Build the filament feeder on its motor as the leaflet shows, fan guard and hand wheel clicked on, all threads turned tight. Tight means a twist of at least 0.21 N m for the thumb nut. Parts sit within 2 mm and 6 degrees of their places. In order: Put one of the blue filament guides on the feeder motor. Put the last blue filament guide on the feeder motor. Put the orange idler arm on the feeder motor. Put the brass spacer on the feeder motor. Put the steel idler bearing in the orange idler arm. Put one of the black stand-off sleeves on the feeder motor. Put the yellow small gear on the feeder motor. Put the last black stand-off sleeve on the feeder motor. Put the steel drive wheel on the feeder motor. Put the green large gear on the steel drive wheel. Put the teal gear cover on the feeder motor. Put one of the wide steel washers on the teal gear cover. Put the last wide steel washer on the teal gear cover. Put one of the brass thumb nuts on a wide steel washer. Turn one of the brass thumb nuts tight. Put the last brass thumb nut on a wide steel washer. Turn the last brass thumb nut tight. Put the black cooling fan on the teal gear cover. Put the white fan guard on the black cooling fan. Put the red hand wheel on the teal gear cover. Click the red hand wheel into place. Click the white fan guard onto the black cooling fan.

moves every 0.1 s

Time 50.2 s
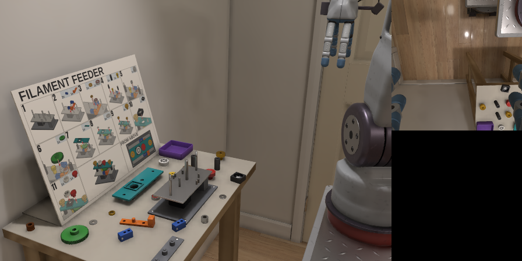C521 R594546496501600500455500411126t518426647i518574647m482574647r482426647e591464404

hold
B495500500
B482500500
B466500500
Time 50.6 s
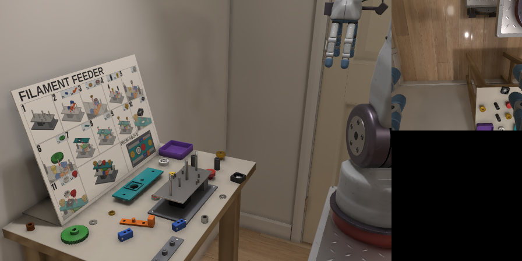C521 R596546495501600500455500411126t518426647i518574647m482574647r482426647e594464403

B457500500
B460500501
B474500501
hold
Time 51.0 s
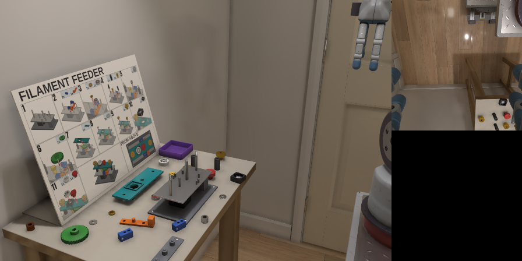C521 R611545488500600500455500410126t518426647i518574647m482574647r482426647e607464395

hold
hold
hold
hold
hold
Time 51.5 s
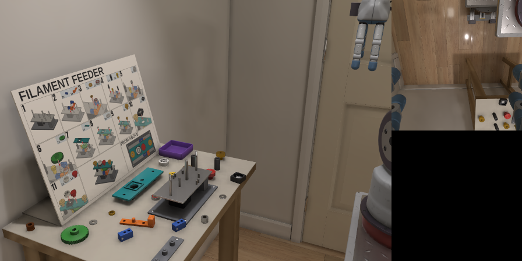C521 R610546488501600500455500410126t518426647i518574647m482574647r482426647e607464396

R489506493500501500500t500501500i500499500m500499500r500501500
R477512485499502499500t500505500i500495500m500495500r500505500
R464519476499503498500t500508500i500492500m500492500r500508500
R457524472499504498500t500510500i500490500m500490500r500510500
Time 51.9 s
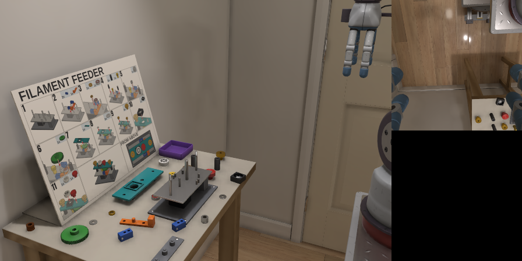C521 R602550483502600499453500412122t518431647i518569647m482569647r482431647e610464392

R451527467499505498500t500510500i500490500m500490500r500510500
R450527467498505499500t500508500i500490500m500490500r500510500
R449527466498505499500t500506500i500489500m500489500r500511500
R449528467498505499500t500505500i500489500m500489500r500511500
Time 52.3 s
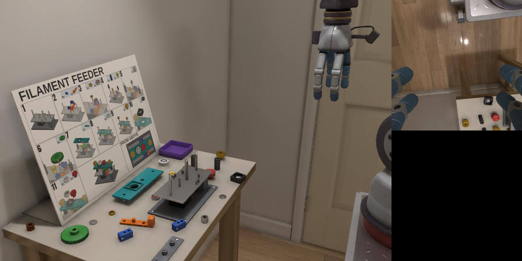C521 R581561470505600498447501415098t518442647i518556647m482556647r482444647e617465392

R449528466498505499500t500506500i500489500m500489500r500511500
R449528467498505499500t500507500i500489500m500489500r500511500
R449528466498505499500t500508500i500489500m500489500r500511500
R448529467498505499500t500508500i500489500m500489500r500511500
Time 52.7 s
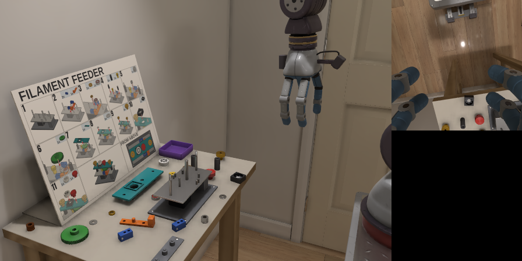C521 R563571458508600496442501418080t518449647i518545647m482545647r482455647e616463404

R449528467498505499500t500508500i500489500m500489500r500511500
R448528467498505499500t500508500i500488500m500488500r500512500
R448528467498505499500t500508500i500489500m500489500r500511500
R448528467498505499500t500509500i500494500m500494500r500506500
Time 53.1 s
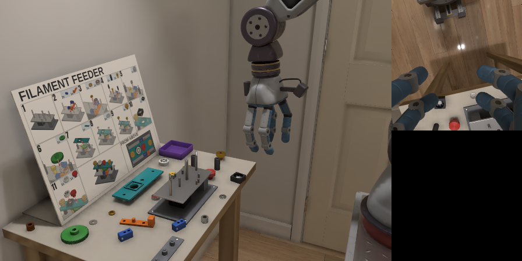C521 R540584443510599493436501423054t518460647i518530647m482530647r482470647e600463416

R448528467497505499500t500510499i500496499m500496499r500504499
R448528467497505499500t500511500
R448529468498505499500t500512497i500481494m500481494r500519494
R448528468498505500500t500501500i500499500m500499500r500501500
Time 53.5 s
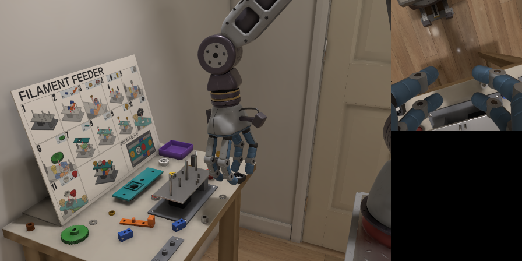C521 R519595430512599490431501427034t518473646i518523646m482523646r482477646e576467419

R449528468498505500500t500500501i500503501m500503501r500497501
R453526470498504499500
R462521476498503499500t500501500
R472515483498503500500
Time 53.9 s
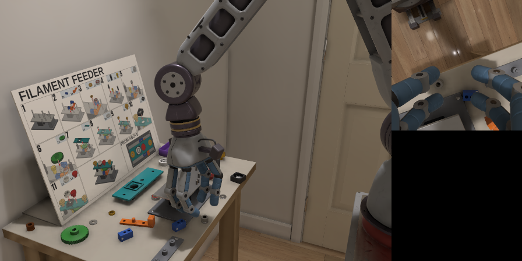C521 R500605418514598487428501431036t518473647i518525646m482525646r482475646e556476418

R484508491
hold
hold
hold
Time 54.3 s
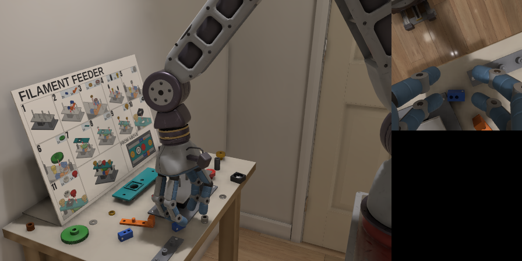C521 R496607415513598486426500432036t518474646i518526646m482526646r482474646e553478417

hold
hold
R498510503500501500500
R496520506500503500500
R497523505
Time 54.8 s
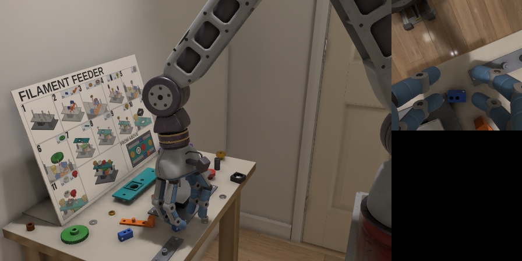C521 R495611417513598486425500434036t518474646i518526646m482526646r482474646e550479418

R499517502
R500510500
hold
hold
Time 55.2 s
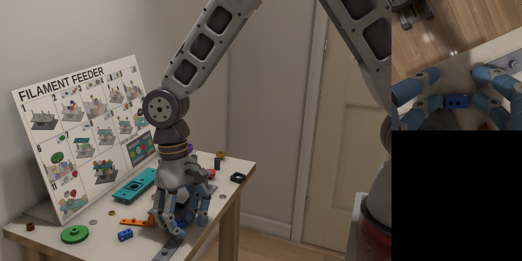C521 R495616417512598486425500434036t518474646i518526646m482526646r482474646e547482419

hold
Rt500503500i500497500m500497500r500503500
R500501500t500506500i500493500m500493500r500507500
Rt500509500i500490500m500490500r500510500
Rt500504500i500495500m500495500r500505500
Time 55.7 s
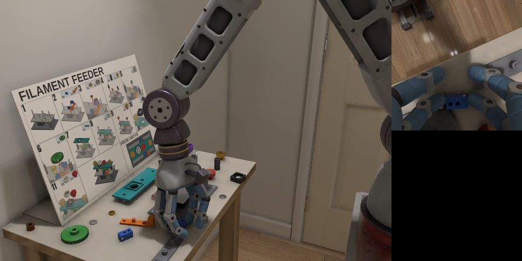C521 R495616417513598486425500434025t518479646i518520647m482520647r482478647e547482419

Rt500504500i500495500m500499500r500506499
Rt500501500i500497499m500496499
Rt500505498i500492497m500490496r500511496
Rt500508497i500487495m500484494r500517494
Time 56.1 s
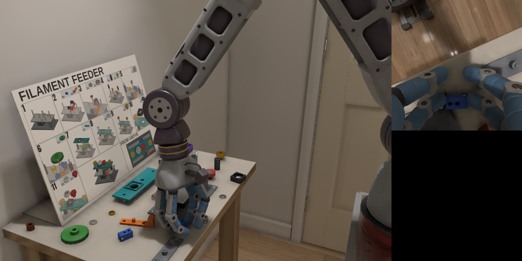C521 R495616417513598486424500434015t518483646i518515646m482519647r482478647e547482419

Rt500509496i500487494m500482493r500519492
R499500501i500491496r500519493
Rt500502499i500497499m500484494
Ri500499500m500485494r500518493
Rt500493503i500509504m500495499r500507498
Rt500496502i500506503m500492498r500510497
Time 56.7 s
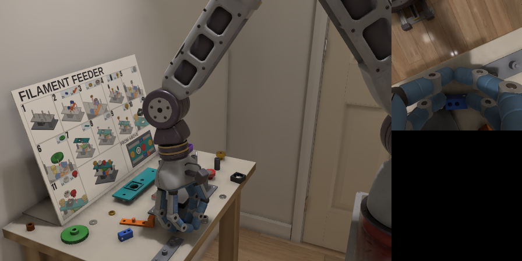C521 R495616417513598485424500435000t518490643i518505642m482518646r482479647e546482419

R499496501t500501500i500499500m500486495r500517494
R499485501t500506498i500493497m500483494r500519493
R499471501
R500455500t500502499
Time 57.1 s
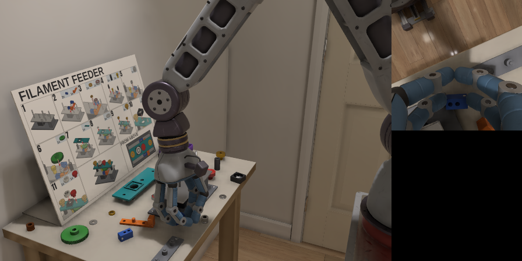C521 R495610417512598486424500435000t518491643i518505642m482518646r482480647e550479418

R499447500500503500500
R498448503500511500500t500497501i500504501m500489497r500512496
R496459507500520499500t500497501m500490497r500511496
R494474510500529499500t500501499i500498499m500484494r500517493
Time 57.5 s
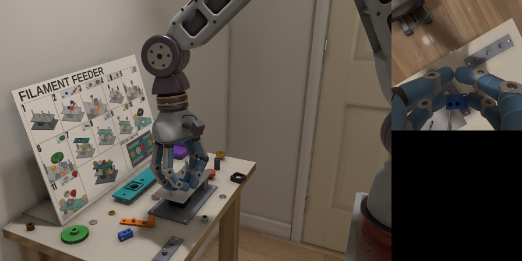C521 R494590418510598484416500446002t518489644i518507643m482519647r482480647e563472418

R493488512500533500500t500503498m500483493r500518493
R493496514500535500500i500495498
R493499514500535500500
R492501515500536500500t500501500i500498499
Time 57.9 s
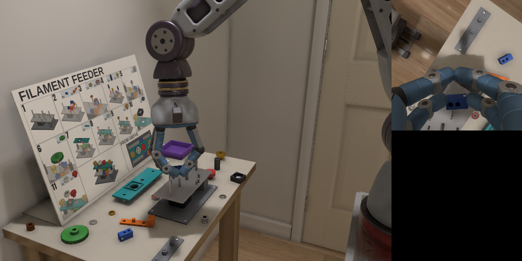C521 R491587424502598481400500492000t518491643i518504642m482519646r482480646e565471420

R492501515500536500500t500497502i500504502m500489497r500511497
R493502516500535500500t500493503i500510504m500495499r500505499
R493501517500535500500t500496501i500506502m500491497r500509497
R493501518500535500500t500503499i500497498m500484494r500516494
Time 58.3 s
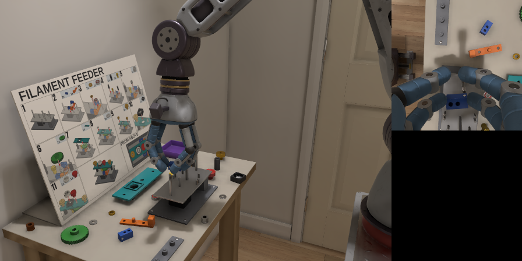C521 R488588430492598482409500541010t518485645i518511644m482519647r482480647e567471422

R493501518500536500500t500507497i500491496m500482493r500518493
R494502518500536500500t500505498
R495502520501536500500
R496501520501535500500i500499500m500484494r500516494
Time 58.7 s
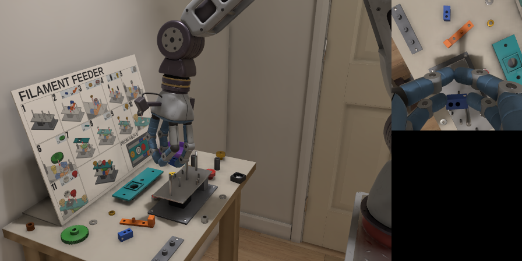C521 R485588438485598488441500581000t518491643i518504641m482519646r482480646e567471424

R496501520500535500500t500493502i500509503m500494498r500506498
R496501520500535500500t500493503i500510504m500495499r500505499
R497502521500536500500t500497502i500505502m500491497r500509497
R498503520501536500500t500505498i500494497m500484494r500516494
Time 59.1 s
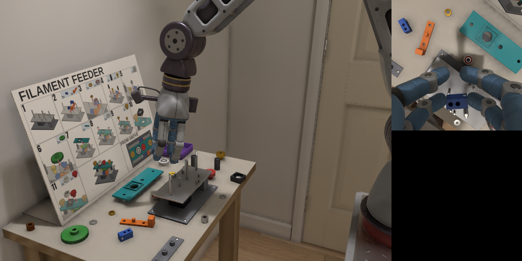C521 R484589447481598497487500599012t518485645i518512645m482519647r482480647e567471425

R499506521500535500500t500508497i500490496m500482493r500518493
R500512520500535500500t500505498
R500518519500532500500i500496499
R500523512501523499500i500499500m500484494r500516494
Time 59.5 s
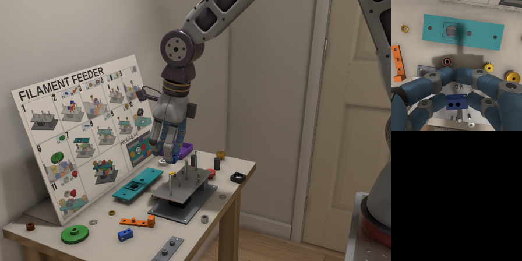C521 R483593455482598506534501594000t518491643i518504642m482519646r482480646e564473427

R501522507501513500500t500493502i500509503m500494498r500506498
R501514502i500509503
R501505501500501500500t500499500i500502500m500488496r500512496
Rt500506498i500492497m500482494r500518494
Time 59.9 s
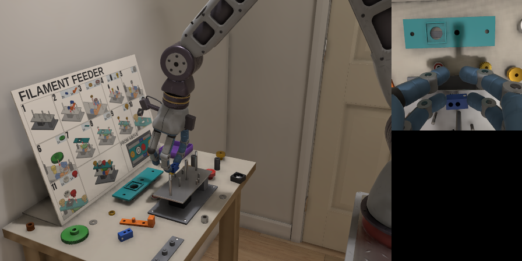C521 R484599457483598509545500589010t518485645i518511644m482519646r482480646e560475428

hold
Ri500494498
R500501500500501500500i500498499
R501502500500503500500t500499500i500501500m500486495r500514495
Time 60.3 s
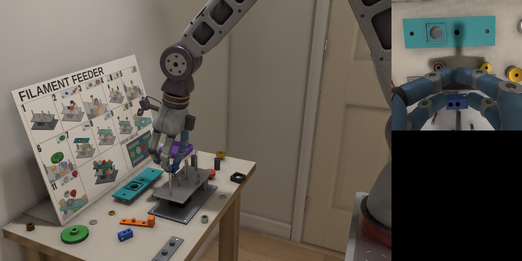C521 R484599457483598509545500589000t518490643i518504642m482519646r482480646e560475428

R502504499500504500500t500493503i500510504m500495499r500505499
R501505499t500495502i500508503m500493498r500507498
R500507500t500501500i500501500m500487495r500514496
R500508500t500506497i500492496m500482493r500518493
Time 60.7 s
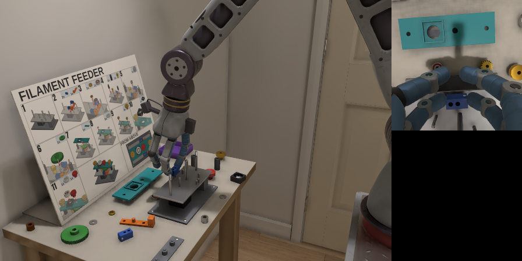C521 R484601457483598509548500588010t518485645i518511644m482519647r482480647e559475428

R500508500i500491496
hold
Rt500501500i500498500
Rt500499501i500501501m500486495r500514495
